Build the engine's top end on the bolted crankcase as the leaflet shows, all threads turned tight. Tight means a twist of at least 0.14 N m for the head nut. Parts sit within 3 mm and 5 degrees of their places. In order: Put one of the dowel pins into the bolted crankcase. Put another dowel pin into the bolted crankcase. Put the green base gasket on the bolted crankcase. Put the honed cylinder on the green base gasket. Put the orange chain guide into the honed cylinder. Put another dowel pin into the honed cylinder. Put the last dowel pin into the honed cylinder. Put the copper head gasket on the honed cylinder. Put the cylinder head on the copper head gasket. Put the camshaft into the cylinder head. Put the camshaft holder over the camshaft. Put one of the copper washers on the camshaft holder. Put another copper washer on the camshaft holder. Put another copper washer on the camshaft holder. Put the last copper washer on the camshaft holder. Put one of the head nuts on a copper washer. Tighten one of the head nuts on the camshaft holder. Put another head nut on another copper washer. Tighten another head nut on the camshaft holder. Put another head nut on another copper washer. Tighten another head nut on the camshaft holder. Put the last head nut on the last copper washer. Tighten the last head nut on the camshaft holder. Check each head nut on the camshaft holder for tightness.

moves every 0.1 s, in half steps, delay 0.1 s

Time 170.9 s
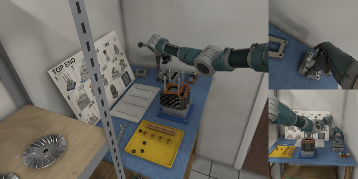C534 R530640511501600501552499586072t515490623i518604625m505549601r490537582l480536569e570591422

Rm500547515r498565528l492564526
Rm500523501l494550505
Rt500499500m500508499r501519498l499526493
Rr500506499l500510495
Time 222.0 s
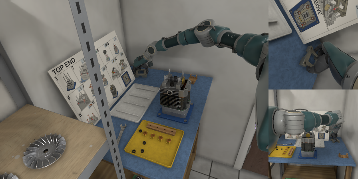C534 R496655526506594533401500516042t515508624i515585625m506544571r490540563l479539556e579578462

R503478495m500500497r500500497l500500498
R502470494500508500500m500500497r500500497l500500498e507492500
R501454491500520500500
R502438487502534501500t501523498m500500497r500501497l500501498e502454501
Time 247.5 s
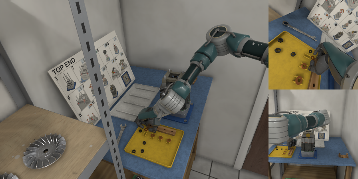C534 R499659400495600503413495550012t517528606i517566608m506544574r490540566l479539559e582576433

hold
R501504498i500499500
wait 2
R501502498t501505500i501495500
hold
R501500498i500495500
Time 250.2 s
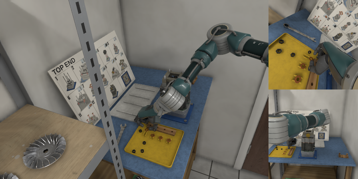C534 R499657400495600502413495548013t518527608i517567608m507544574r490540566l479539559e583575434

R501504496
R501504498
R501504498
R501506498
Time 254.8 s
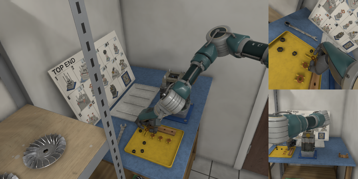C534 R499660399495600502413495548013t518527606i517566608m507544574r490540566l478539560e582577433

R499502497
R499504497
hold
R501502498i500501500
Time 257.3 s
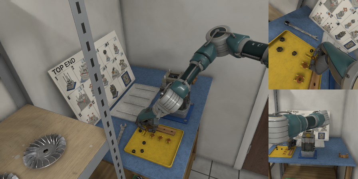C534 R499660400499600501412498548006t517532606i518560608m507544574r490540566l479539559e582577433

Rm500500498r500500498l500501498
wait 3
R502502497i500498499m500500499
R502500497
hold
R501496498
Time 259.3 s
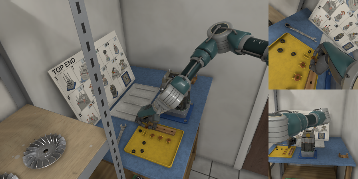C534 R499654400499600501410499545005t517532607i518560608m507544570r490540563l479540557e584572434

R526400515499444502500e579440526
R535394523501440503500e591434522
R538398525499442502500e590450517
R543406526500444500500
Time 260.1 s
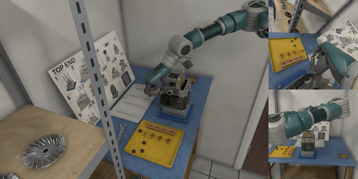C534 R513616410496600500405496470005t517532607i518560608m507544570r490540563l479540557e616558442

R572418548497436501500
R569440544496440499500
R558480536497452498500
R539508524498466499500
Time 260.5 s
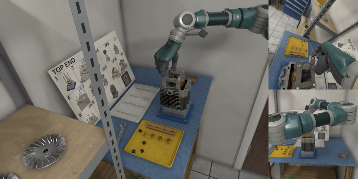C534 R528600420495600497427494431005t517532607i518560608m507544570r490540563l479540557e626562443

R518514509499480497500
R506510502
R502504497501498498500
hold
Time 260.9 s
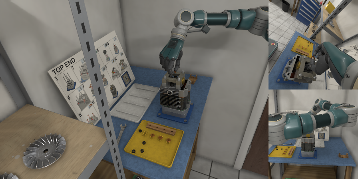C534 R533602423497600495440494420005t517532607i518560608m507544570r490540563l479540557e627564443

hold
hold
hold
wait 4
R513504487
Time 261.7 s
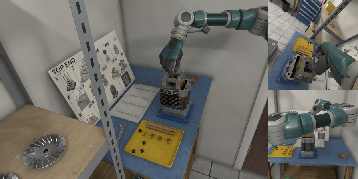C534 R533602423497600496440495420005t517532607i518560608m507544570r490540563l479540557e627564443

R524508478
R525506481
R517504485
R508506491
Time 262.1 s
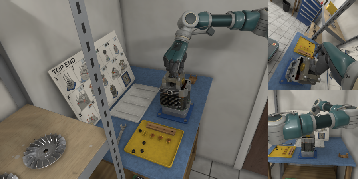C534 R537604420497600496440495420005t517532607i518560608m507544570r490540563l479540557e630565443

R503508495
R501510498
R501508498
R501508496
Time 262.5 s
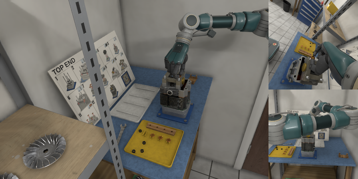C534 R537606420497600496440495420005t517532607i518560608m507544570r490540563l479540557e631566443

R501506496
hold
hold
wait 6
R504500498
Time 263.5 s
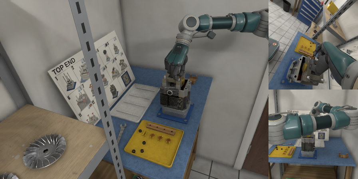C534 R537607420497600496440495420005t517532607i518560608m507544570r490540563l479540557e631567443

R506500499
hold
R501500498
R498500499
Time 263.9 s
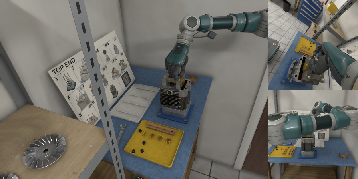C534 R538607420497600496440495420005t517532607i518560608m507544570r490540563l479540557e632567443

hold
hold
R499500494
hold
R502500494
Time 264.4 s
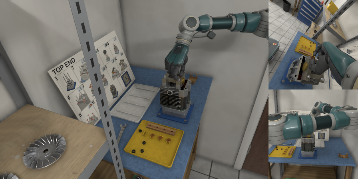C534 R537607420497600496440495420005t517532607i518560608m507544570r490540563l479540557e632567443

hold
hold
hold
R501500498
hold
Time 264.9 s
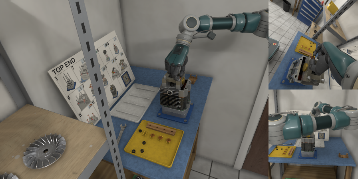C534 R538607420497600496440495420005t517532607i518560608m507544570r490540563l479540557e632567443

hold
R501498498
hold
hold
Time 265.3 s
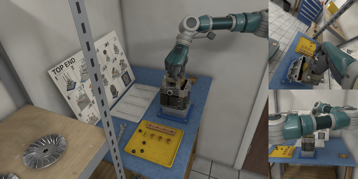C534 R537607420497600496440495420005t517532607i518560608m507544570r490540563l479540557e632567443

hold
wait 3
Rt500501499i500499500
hold
Rt500499500i500501500
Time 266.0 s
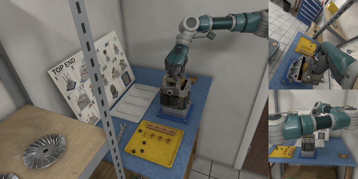C534 R537607420497600496440495420005t517532607i518560608m507544570r490540563l479540557e632567443

Rt500498500
Rt500497501i500502500
Rt500494501i499507500m500500502r500500501l500500501
Rt500494501i499508500m500500503r500500502
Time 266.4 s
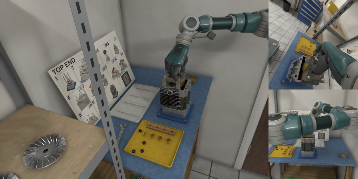C534 R538607420497600496440495420008t517530607i518562608m507544570r490540563l479540557e632567443

Rt500496500l500500502
Rt500499499m499500502r500500502
hold
Rl500499501
R502488497m500500501
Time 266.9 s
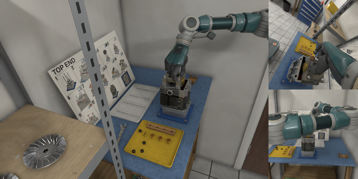C534 R538607420497600496440495420017t517525607i517569608m506544573r491540566l479540559e632567443

R502478497e501490498
R501476498
R499480497
R499486497
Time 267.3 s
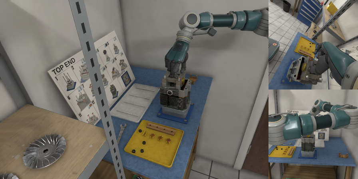C534 R538604420497600496440495420017t517525606i517569608m506544574r491540566l478539560e632565443

hold
hold
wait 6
R508504506
R514510512
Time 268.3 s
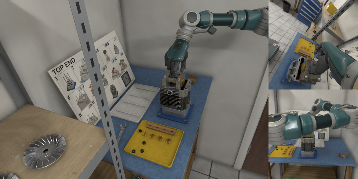C534 R538602420497600496440495420017t517525606i517569608m506544574r491540566l478539560e631565443

R512514508
R504514501
R501514498
R502512497
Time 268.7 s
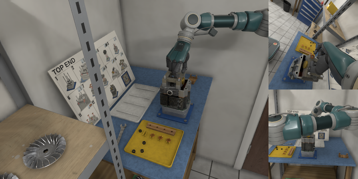C534 R539606422497600496440495420017t517525606i517569608m506544574r491540566l478539560e633566443

R502508497
R501504496
R499504497
R499504497
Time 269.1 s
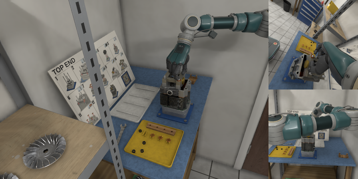C534 R539607422497600496440495420017t517525606i517569608m506544574r491540566l478539560e634567443

hold
R502496497
R502486497
R502478497
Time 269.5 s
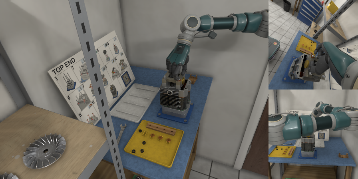C534 R539608422497600496440495420017t517525606i517569608m506544574r491540566l478539560e634567443

R499484497
hold
hold
R502498497
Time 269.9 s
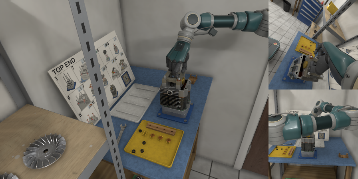C534 R539605422497600496440495420017t517525606i517569608m506544574r491540566l478539560e633566443

R502498497
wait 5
Rt500498503i499503505
Rt501489513i498513514
Rt502477517i498527516
Rt498470513i499529510
Rt498475505i501518503
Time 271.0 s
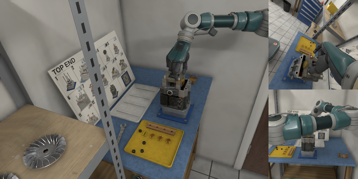C534 R539605422497600496440495420035t518514619i515584622m506544574r491540566l478539560e633566443

Ri501509499
Rt498493499
Rt499497499
hold
R501498496500498500500t500505502i500498501
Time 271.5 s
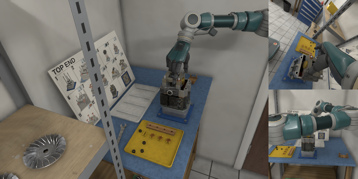C534 R539605422497600496440495420071t515488623i515604624m506544574r491540566l478539560e633566443

R492484487500486500500t500510501i500492501
R476472475500470500500t500511501i500488501
R451486451500450500500t499512500i500487500e406474500
R431512427501432498500t499511500i500488500e369476492
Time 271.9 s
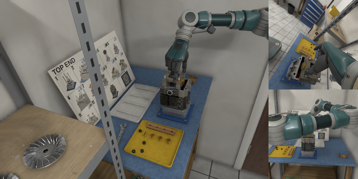C534 R538603421497600496446495416061t517495625i515598625m506544574r491540566l478539560e628565443

R423536417503424499500t499512500i499488500e352490481
R426552420503424499500t500513500i500488500e351506468
R435562425502426501500t500511500i500488500
R438570427502424501500t500510500i500488500
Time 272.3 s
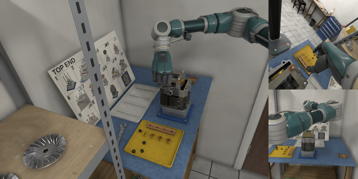C534 R522608404500600497499497400036t515511625i515580625m506544574r491540566l478539560e598562439

R441578434502424501500t500509500i500488500
R444586439502424501500t500509500i500495500e376538420
R453594447502426501500t500506500i500497500e393542415
R462598456501426503500t501508498i501490497m500500499r500500499l501500499e406548414
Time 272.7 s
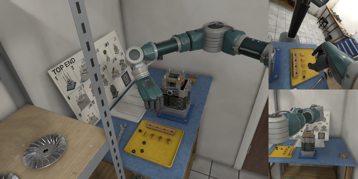C534 R509625391502600498553497415018t515523625i515567626m506544574r491540566l478539560e570570425

R477590470501436503500t500501500i500498500m500499500r499500500l501500500
R488572482502450501500t500504499i500497499m500499500
R498544492502470501500t501513497i502490497m500500498r500500498l500500499
R501520496502486501500t500499500i500501500m500501500r500500501l500500501
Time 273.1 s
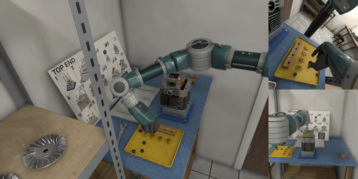C534 R503643384501600499583498445010t515528624i516563625m506543574r490540565l479539559e555579410

R501506498t500506499i500495499m500501499r500500499l500500499
Rt499494502i498508502m500500502r500500501l500500501
Rm500500501
hold
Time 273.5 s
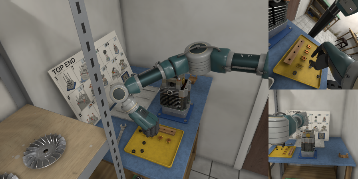C534 R502647384501600500588499453003t515534623i516559624m506544573r490540565l479539559e554581408

hold
Rt500499500
R501498498
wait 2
R508514513500498500500
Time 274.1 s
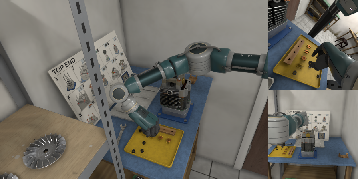C534 R502647384501600500588499453010t515529624i515564625m506544574r490540566l479539560e554581408

R516528527
R516528527
R511518517
R505510503
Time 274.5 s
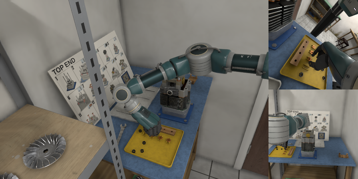C534 R505652389501600499589499454010t515529624i515564625m506544574r490540566l479539560e556583410

R503508499
R501512498
R501516498e492506490
R502510497
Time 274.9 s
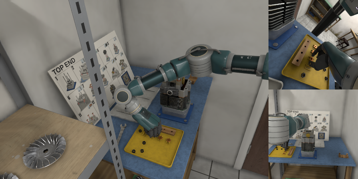C534 R505655389501600499589499454010t515529624i515564625m506544574r490540566l479539560e556584410

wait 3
R501498498
R501496498t500499500
hold
hold
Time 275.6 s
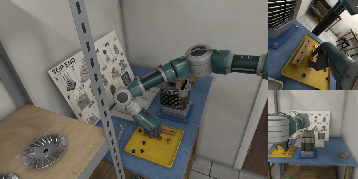C534 R505655389501600500589499454010t515529624i515564625m506544574r490540566l479539560e556584410

R502498497
hold
Rt500501500
hold
R501500496
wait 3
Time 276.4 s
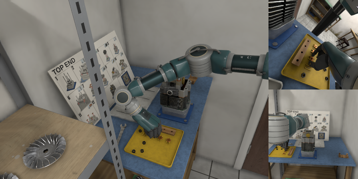C534 R505655389501600499589499454010t515529624i515564625m506544574r490540566l479539560e556584410

Rt500504500i500497500
hold
Rt500504500
Rt500501500i500501500
Ri500500499m500500499l500500499
Rr500500499
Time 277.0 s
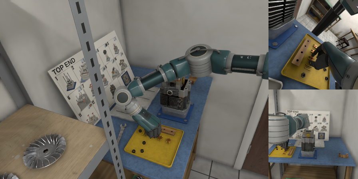C534 R505655389501600499589499454007t515532624i515563625m506544574r490540566l479539560e556584410

Ri500498500m500500498
hold
Rl501500499
R501496498i500499500
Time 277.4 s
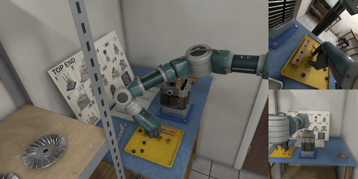C534 R505655389501600499589499454007t515532624i515563625m506544573r490540565l478539559e556584410

R501494498
R501486498
R501474498
R501462498500506500500
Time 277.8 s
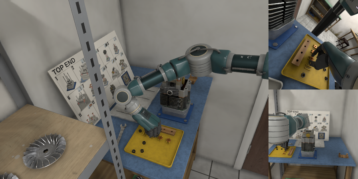C534 R505654389501600499589499454007t515532624i515563625m506544572r490540565l479539558e556584410

R503452499500518500500
R506436506500532500500e520468528
R507416514500546500500e533456541
R512402525502556501500e548456551
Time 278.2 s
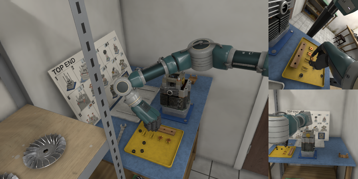C534 R505644390501600499582499443007t515532624i515563625m506544572r490540565l479539558e559578414

R517402535500558500500e558458553
R521406545500558500500e560456550
R523410552500558500500
R526416558500558500500
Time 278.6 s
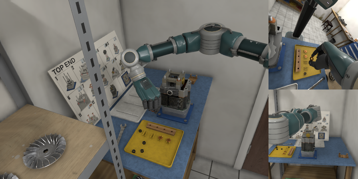C534 R508623398500600499552499415007t515532624i515563625m506544572r490540565l479539558e571568426

R529424565500558500500
R531430569500556500500e578472535
R534434575500556500500e578476530
R536442579501558498500e576484527
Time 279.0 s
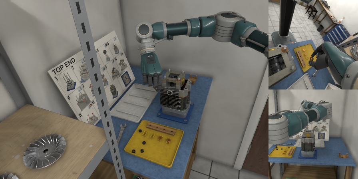C534 R514606412500600499512499401007t515532624i515563625m506544572r490540565l479539558e588562435

R537450582501558498500e572486522
R538460588500556500500e573492517
R540474591502556501500e571500516
R536496579503552499500e563510513
